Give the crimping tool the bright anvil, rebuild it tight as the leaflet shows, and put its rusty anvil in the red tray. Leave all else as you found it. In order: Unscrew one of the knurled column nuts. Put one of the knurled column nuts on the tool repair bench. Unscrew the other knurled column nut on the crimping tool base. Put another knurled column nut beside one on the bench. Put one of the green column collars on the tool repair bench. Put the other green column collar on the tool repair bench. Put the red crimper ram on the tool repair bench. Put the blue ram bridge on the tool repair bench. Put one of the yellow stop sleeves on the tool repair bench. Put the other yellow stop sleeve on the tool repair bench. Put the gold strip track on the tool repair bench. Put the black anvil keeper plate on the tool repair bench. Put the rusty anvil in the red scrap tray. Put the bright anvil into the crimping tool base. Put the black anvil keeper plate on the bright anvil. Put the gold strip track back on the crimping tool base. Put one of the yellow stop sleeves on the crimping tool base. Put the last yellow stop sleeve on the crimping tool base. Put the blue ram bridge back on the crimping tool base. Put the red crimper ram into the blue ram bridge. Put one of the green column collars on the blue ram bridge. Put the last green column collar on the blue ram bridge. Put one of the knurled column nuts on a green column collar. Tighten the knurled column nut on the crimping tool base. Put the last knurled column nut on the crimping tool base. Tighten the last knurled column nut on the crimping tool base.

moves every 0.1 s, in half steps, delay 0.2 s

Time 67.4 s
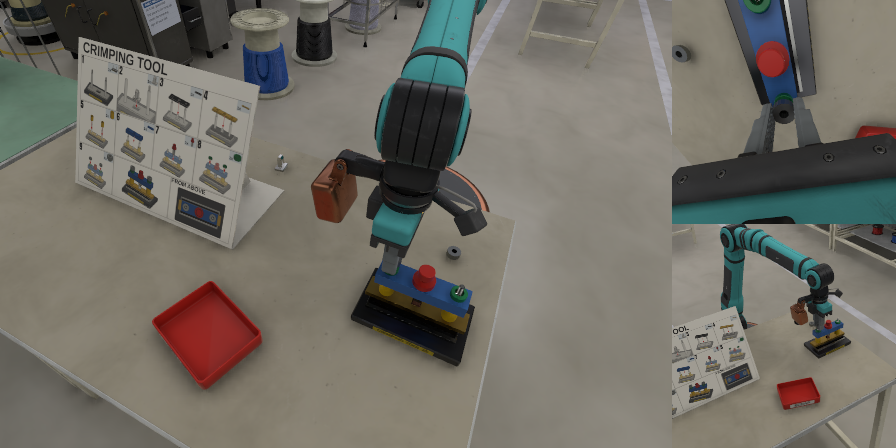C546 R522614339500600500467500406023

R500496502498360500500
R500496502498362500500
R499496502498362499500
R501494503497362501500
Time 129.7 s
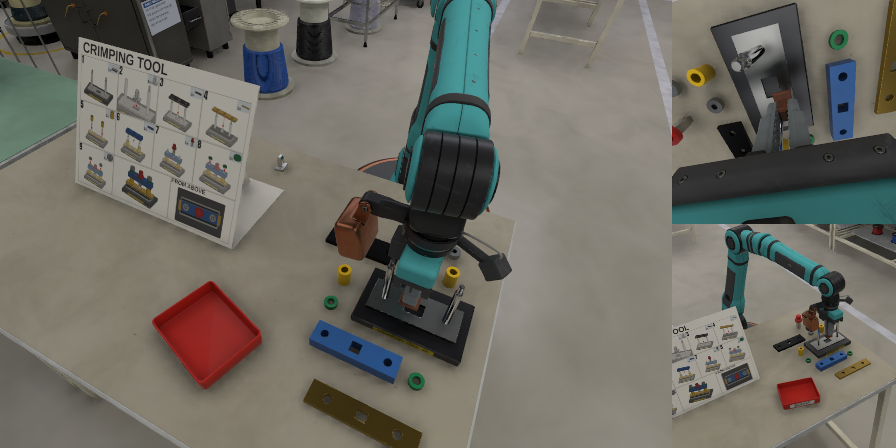C546 R528623329500600500457500410011

R377484455
R374488462
R371492475
R369494485
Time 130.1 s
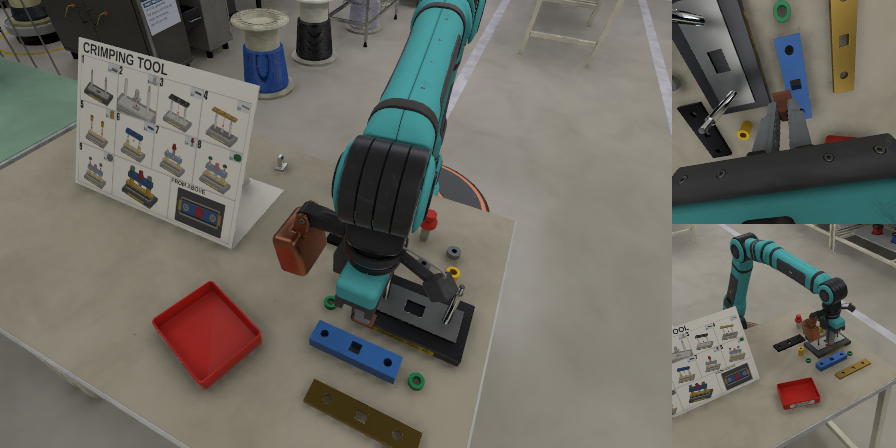C546 R509619319501600500457500410011

R368498496
R367502505
R368506516
R370510524
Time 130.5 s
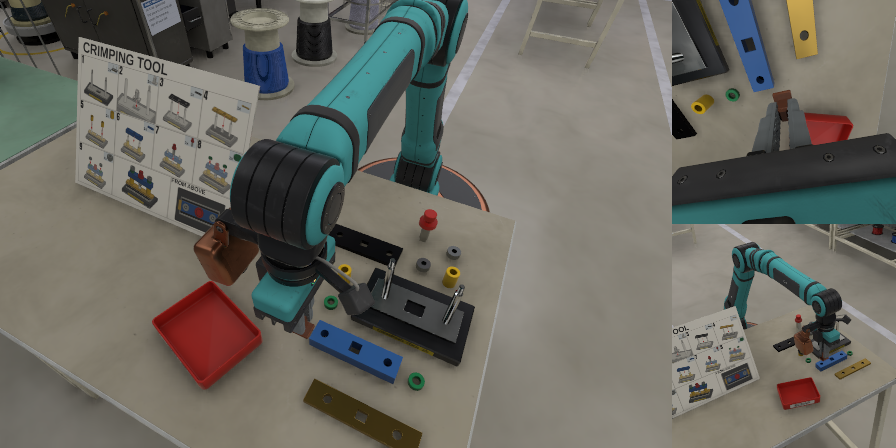C546 R487618315501600500457500410011

R376516532
R387524536
R411530531
R439532525
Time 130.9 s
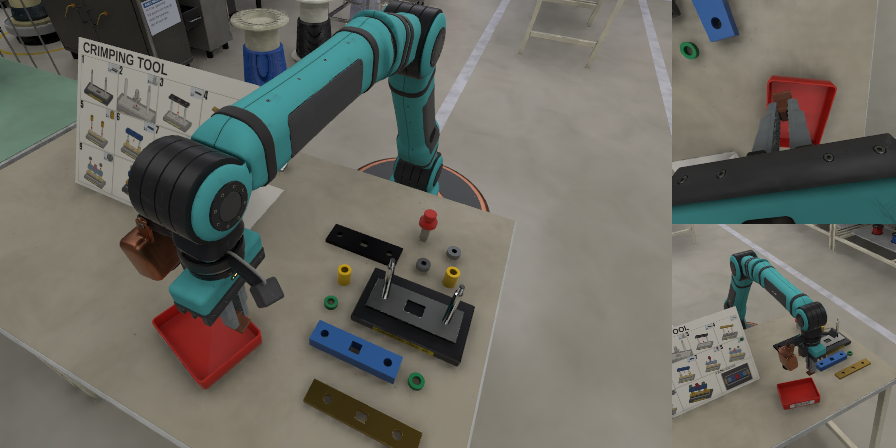C546 R464620318501600500457500410011

R469524515
hold
hold
hold
